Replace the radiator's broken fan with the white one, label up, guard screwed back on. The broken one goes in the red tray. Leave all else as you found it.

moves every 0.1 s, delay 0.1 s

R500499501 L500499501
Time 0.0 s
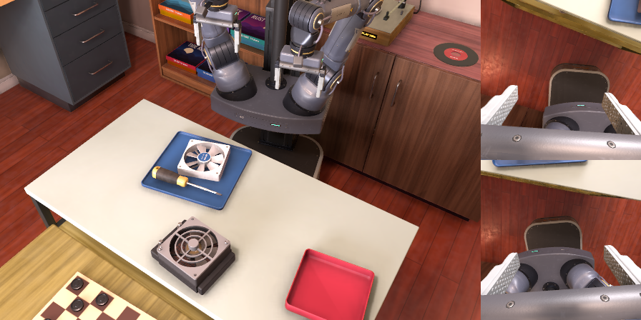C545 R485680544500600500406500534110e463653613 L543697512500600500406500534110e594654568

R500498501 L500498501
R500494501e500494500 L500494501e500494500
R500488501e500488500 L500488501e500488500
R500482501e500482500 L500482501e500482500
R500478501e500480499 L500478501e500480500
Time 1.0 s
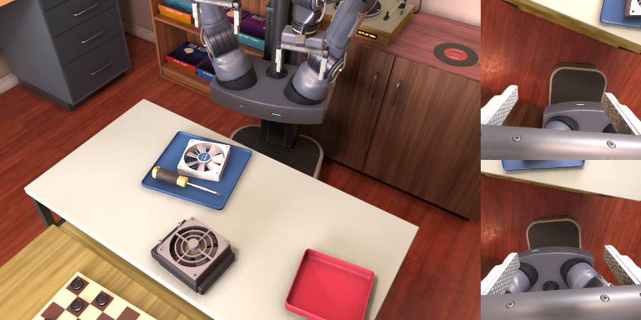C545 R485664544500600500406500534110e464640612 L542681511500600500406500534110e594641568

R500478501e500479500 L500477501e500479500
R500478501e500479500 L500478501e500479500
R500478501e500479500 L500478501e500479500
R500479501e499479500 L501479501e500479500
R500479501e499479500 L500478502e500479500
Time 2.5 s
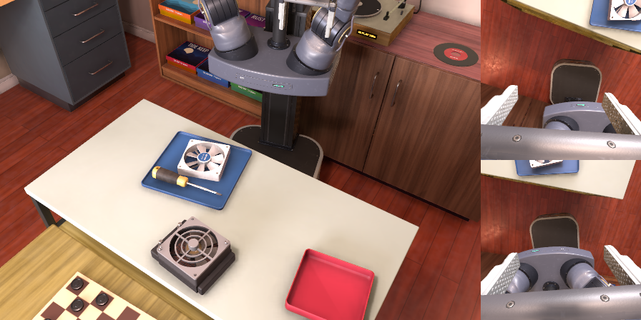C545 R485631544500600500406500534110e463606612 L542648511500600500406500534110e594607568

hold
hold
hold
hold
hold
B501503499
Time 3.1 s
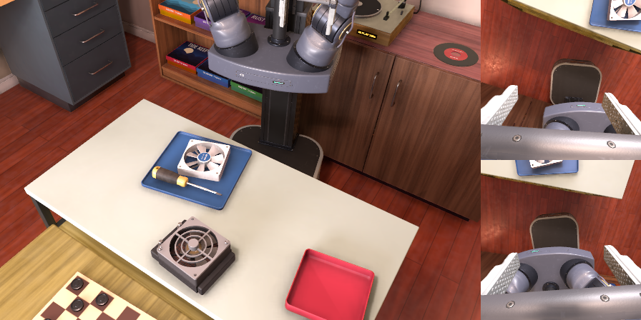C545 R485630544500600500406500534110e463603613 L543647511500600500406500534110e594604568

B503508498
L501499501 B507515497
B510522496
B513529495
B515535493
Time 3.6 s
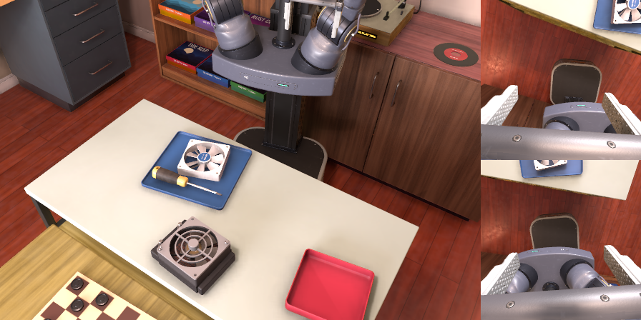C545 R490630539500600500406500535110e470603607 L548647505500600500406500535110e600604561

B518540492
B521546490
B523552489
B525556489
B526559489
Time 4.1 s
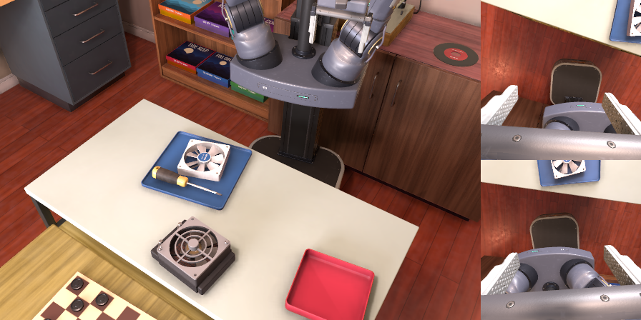C545 R507630521500600500408500538110e489603590 L563647486500600500408500539110e617604540

R501499501 B528562487
B530566486
B531569486
B530568487
B531570486
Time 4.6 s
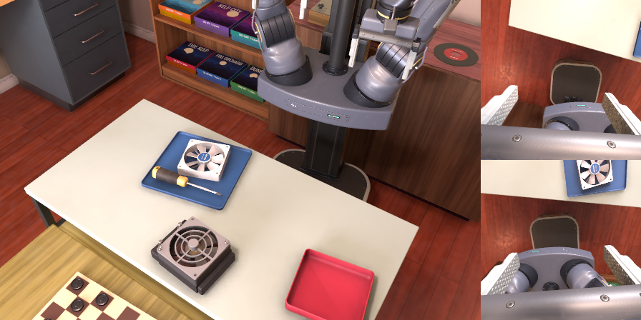C545 R526630499500600500409500542110e508603572 L581647461500600500409500542110e635604517

B532570486
B531568486
B530567486
B529564487
B527560488
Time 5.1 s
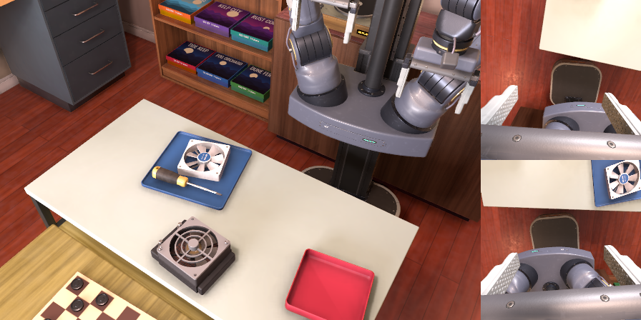C545 R549630470500600500412500547110e538603541 L602647429500600500412500547110e661604478

B526557488
B523552489
B521548490
B519544491
B517537493
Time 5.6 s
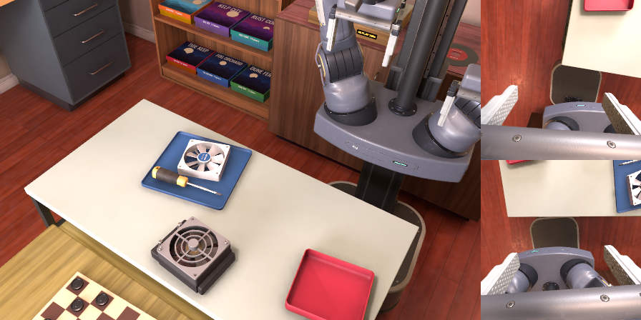C545 R563630451500600500414500550110e553603524 L614647408500600500414500550110e674604457

B514531494
B511524495
B507518496
B504510498
hold
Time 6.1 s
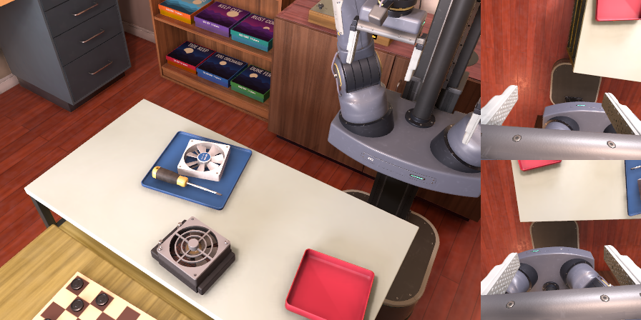C545 R570630440500600500415500552110e562603512 L621647397500600500415500552110e682604443

hold
hold
hold
hold
hold
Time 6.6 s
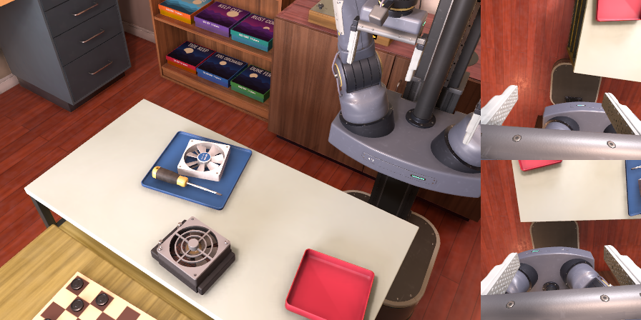C545 R570630440500600500415500552110e563603511 L621647397500600500415500552110e682604442

hold
R490507503500504500460 L495509504504500508460
R478517505500508500460 L488520506510500517460
R464528508500513500460 L481531509516500527460
R454534510500516500460 L477537510520500533460
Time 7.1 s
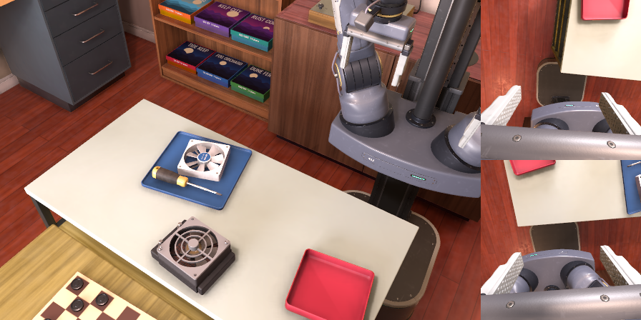C545 R562636442500600500420500561086e561603516 L616654399479597513417476551087e686604443

R448538511500518500460 L477536510520500534463
R447540510500518500464 L480530508517499530500
R447541511500518500500 L486522506513499523500
R446540511499519501500 L491515504509499516500
R446540511499519501500 L496507502504500509500
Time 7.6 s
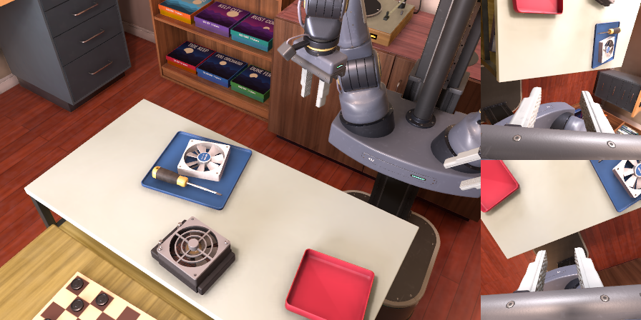C545 R537655447501600500441500581035e558604521 L607668402441572536438431537050e688605441

R447540511500519501500
R448540510500518500500
R447540510500519500500
R446540511500519501500
R446540511500519501500
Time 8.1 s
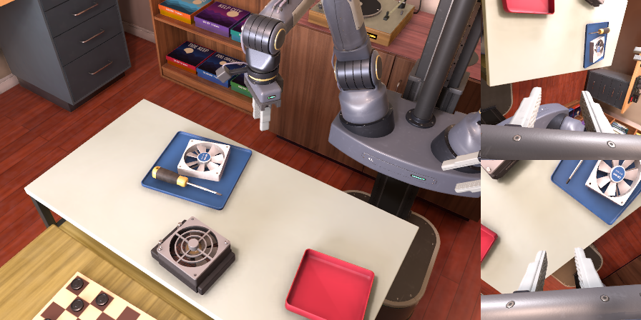C545 R509677452501600500472500596035e554606517 L607670402437568538442427536050e688606440

R447540510500518501500
R447540510499518501500
R446540510499519501500
R446540510500519501500
R448540509500518500500
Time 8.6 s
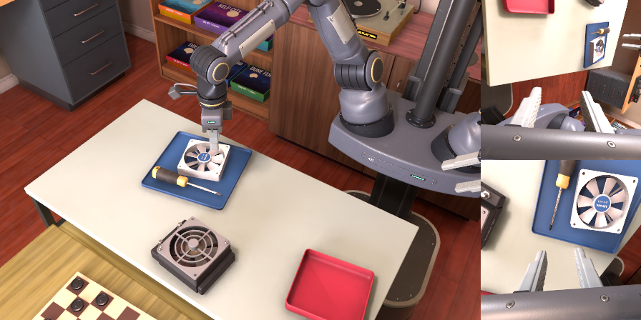C545 R481698458500600500505500600035e541613505 L607670402437568538442427536050e688606440

R448540510500518500500
R453535509499517501500
R460529507499514501500
R471521504500510501500
R482514502500507501500
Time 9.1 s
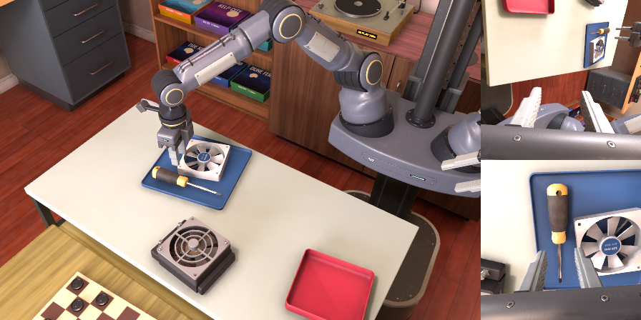C545 R456717463501600500535500594035e523633494 L606670402437568538442427536050e688606440

R492506501
hold
hold
hold
R501499500
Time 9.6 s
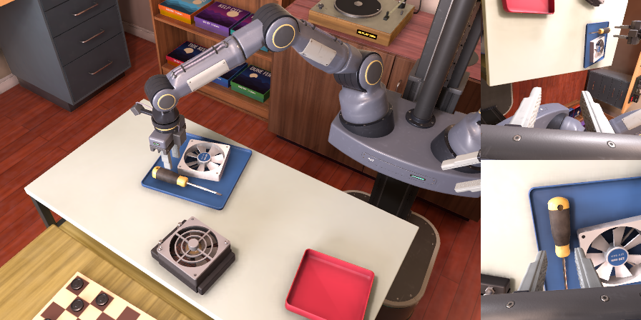C545 R454719463500600500538500593035e522636494 L606670402437568538442427536050e688606440

hold
R501498501 L501499502
hold
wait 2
R506511499
R510523498500501500500
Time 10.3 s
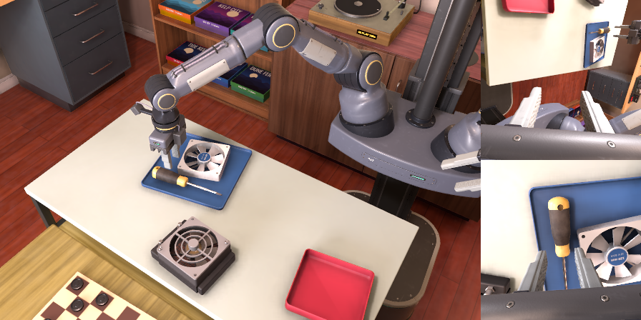C545 R454719463500600500538500593035e522635494 L606669403437568538442427536050e688606440

R509531498
R506531499
R503525500
R502520501
R501516501 L502500501
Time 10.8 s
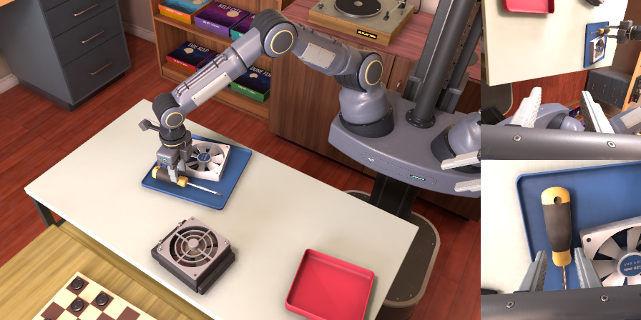C545 R457733462500600500539500592035e520639492 L606669403438568538442427536050e688606440

R501514501
R501508500
hold
hold
R501499501 L501499501
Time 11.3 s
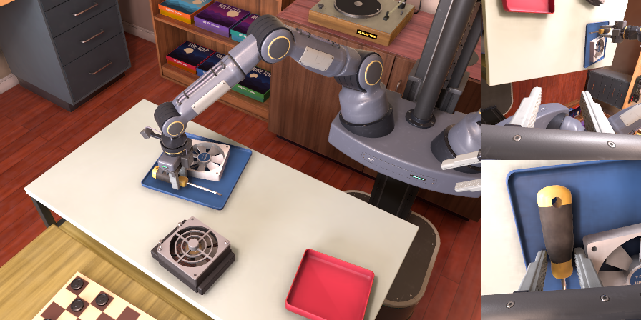C545 R457739462500600500539500592035e519641491 L607670403437568538442427536050e688606440

R501499501500500500477
hold
hold
hold
R501497501
R501487501
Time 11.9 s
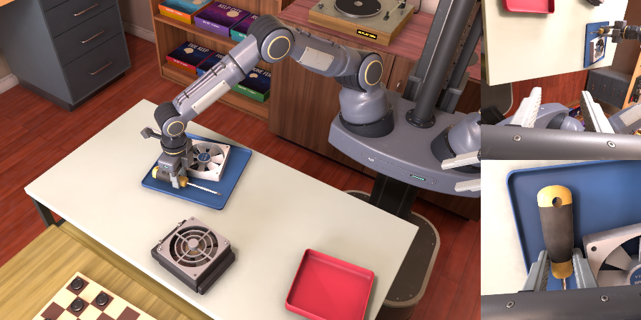C545 R457739462500600500539500592029e519641491 L607669403437568538442427536050e689606440

R500473500500499500500
R500457500500497501500
R502447500500492502500
R509441498501478505500
R518443494501464508500
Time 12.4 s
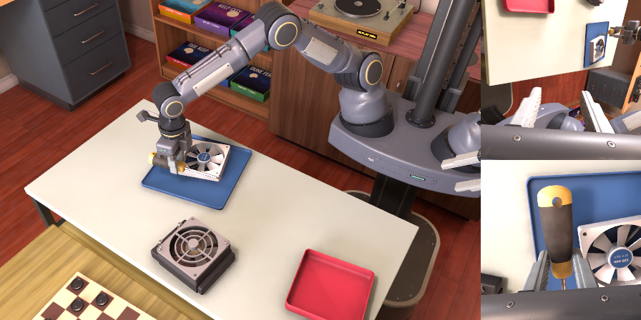C545 R458717462496600500524501597029e525630495 L607669403438568538442427536050e689606440

R535458487501457510500
R550472481499456510500
R560485477498459509500
R563491476496460508500
R566493475495459508500
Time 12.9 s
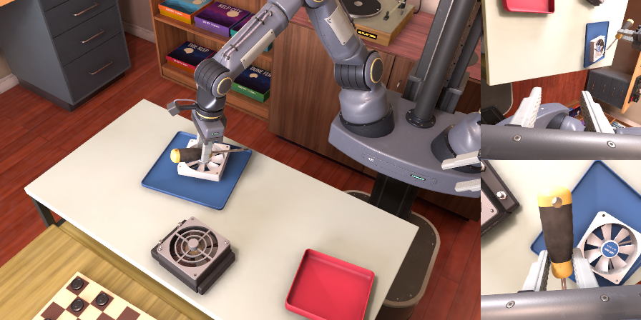C545 R479704453482598492458500591029e540615505 L607669403438568538442427536050e688606440

R567494475494460507500
R568493475493460506500
R568493475492461504500
R568493475491461503500
R570493474491460502500
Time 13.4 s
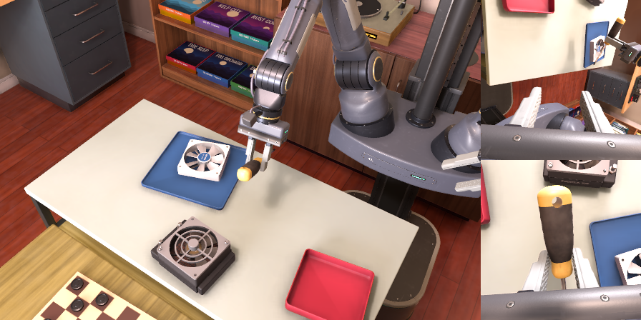C545 R517701438487593465406500533029e552606520 L607669403438568538442427536050e688606440

R570493476491460501500
R570493476491460499500
R570493477491461498500
R571493477491461496500
R571493478491461495500
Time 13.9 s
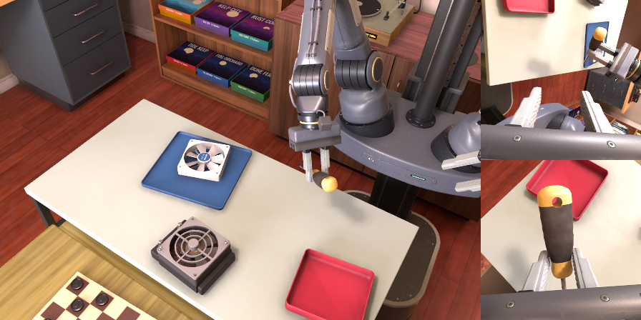C545 R549698426514587452405499470029e552606521 L607670403437568538442427536050e688606440

R570493479492461494500
R564493482493464494500
R555494486495470494500
R540495490497478494500
R527496493498485496500
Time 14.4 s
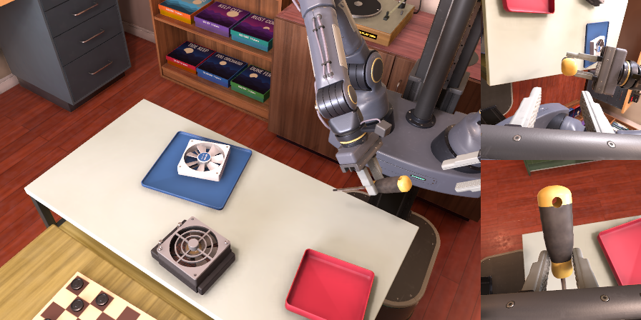C545 R583695416551578463442500419029e542613506 L607670403437568538442427536050e688606440

R513497497499492498500
R504498500
R500499501500500499500
hold
hold
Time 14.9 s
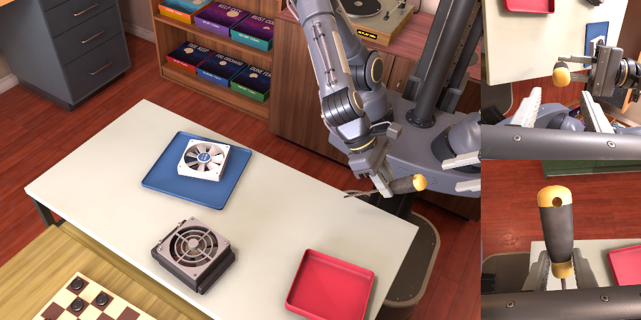C545 R586694415555576466448500415029e540614503 L607669403437568538442427536050e688606440

hold
hold
R500500502
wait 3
L491509506
L481520512
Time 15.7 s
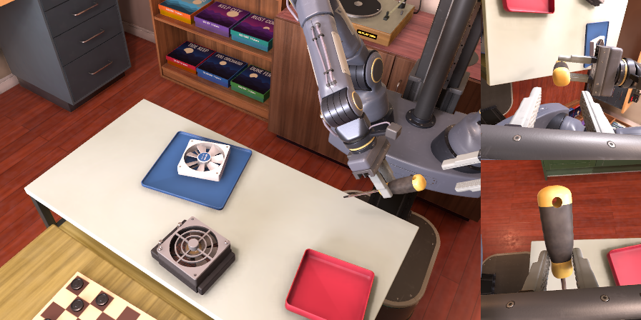C545 R586695415555576466448500415029e540615503 L607670403437568538442427536050e688606440

L469531518
L465536521
L468534520
L475527516
L481520512
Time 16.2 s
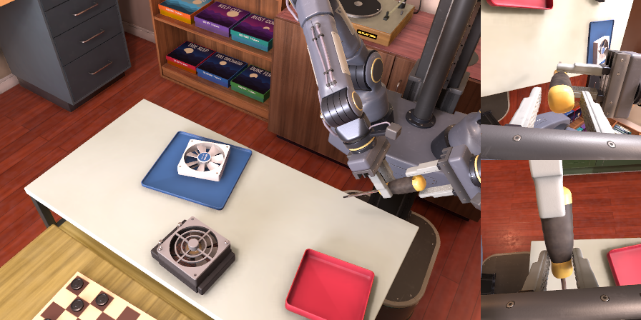C545 R586695415555576466448500415029e540615503 L593684411438568538442427536050e682607434

L488514509
L494507505
hold
hold
hold
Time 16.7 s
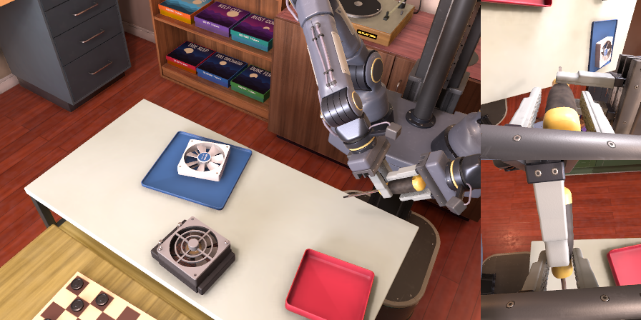C545 R586695415555576466448500415029e540615503 L587691414437568538442427536050e678608430

L501499501500500500466
hold
hold
hold
hold
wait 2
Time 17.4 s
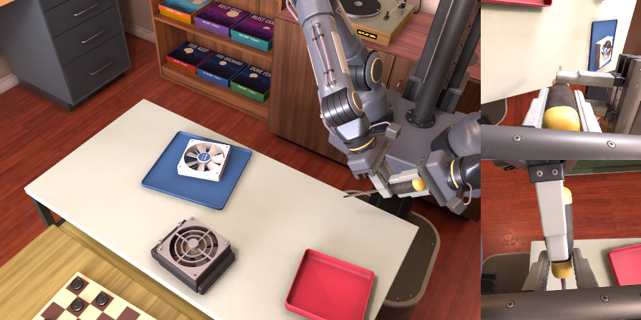C545 R586695415555576466448500415029e540615503 L587691415437568538442427536030e678608430

hold
R500499501500500500517
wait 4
L500499501
R497494503
R490485507
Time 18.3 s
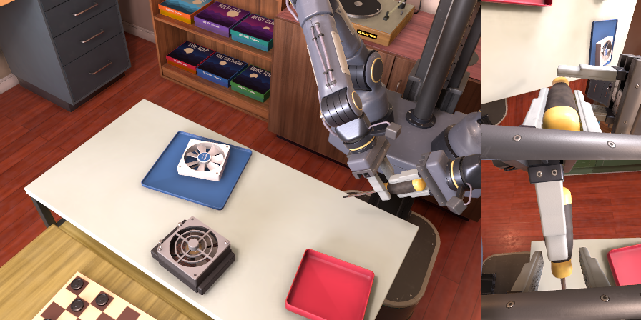C545 R586695415555576466448500415046e540615504 L587691415438568538442427536030e678608430

R478476511500501500500
R465471513500503500500
R451477510500507500500 L502498502499504499500
R441494503500511500500 L504495505498512497500
R436508496500513500500 L506492509496522494500
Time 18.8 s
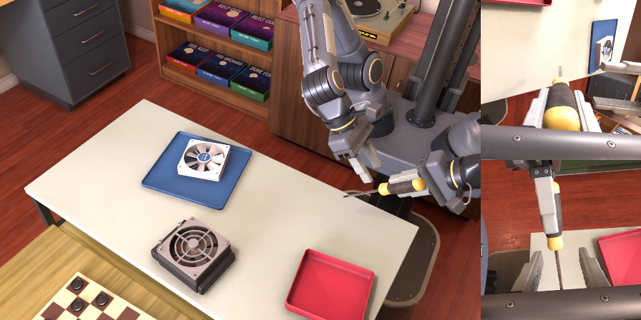C545 R569684420552576463442500419046e542612515 L587691415440569540443428539030e677609430

R432513494500515500500 L509489512493532492500
R433513494500515500500 L512487513490538492500
R433513495500515501500 L514485513489541493500
R434513495500515501500 L514485512488542495500
R434513495500515501500 L513485510487542496500
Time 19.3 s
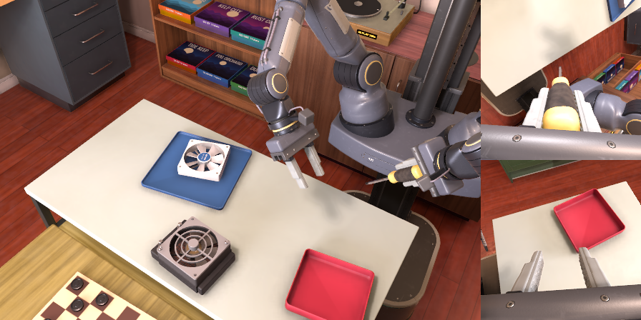C545 R537690417543576452425500434046e536616515 L592685420474581553466441573030e670610427

R434513494500516500500 L512485509486543498500
R434512494500516500500 L511484509486543500500
R435512495500515500500 L511484508487542503500
R433512495500515501500 L510484507487542505500
R436514494500515501500 L509485507489541506500
